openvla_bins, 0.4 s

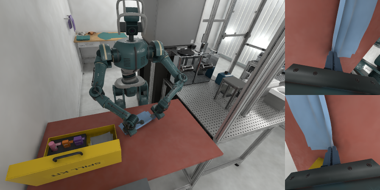R -111 275 980, -24 57 78, 56 74 -37, 2. L 93 186 1105, -25 58 78, -55 -74 37, 2. Base. Camera 843, 4 -80 -60

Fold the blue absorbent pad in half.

132 135 126 131 126 131 1 132 135 126 130 127 130 9 128 128 128
